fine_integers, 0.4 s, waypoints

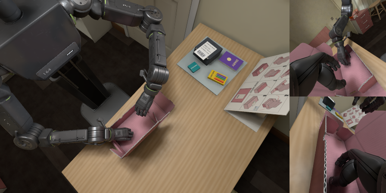R 442 -38 795, 0 0 -100, 62 78 0, 37, tips 12 13 105, 18 61 105, 3 65 105, -10 64 102, -23 66 92. L 456 112 945, 3 -9 -100, -8 99 -9, 34, tips 12 -16 104, 18 -62 105, 3 -63 105, -11 -63 102, -23 -65 92. Base. Camera 656 -3 1669, -30 21 -93, 73 67 -8
44211,-3779,79499,-10372,-29631,-52,3678,1230,1349,10471,1753,6095,10527,309,6481,10525,-1018,6406,10186,-2326,6575,9166,45632,11151,94466,-1227,31130,-1357,3436,1230,-1552,10402,1778,-6236,10526,331,-6260,10533,-1074,-6298,10237,-2326,-6460,9192,0,0,0

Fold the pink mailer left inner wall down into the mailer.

44197,-3872,78145,-10397,-29623,-87,2420,1311,2731,10355,1752,6695,10527,299,6163,10581,-1016,6420,10189,-2315,6618,9186,45819,17701,96252,-3115,30237,-5254,3470,1174,-1515,10362,1815,-6273,10548,334,-6236,10557,-998,-6250,10231,-2295,-6430,9129,13,2,2
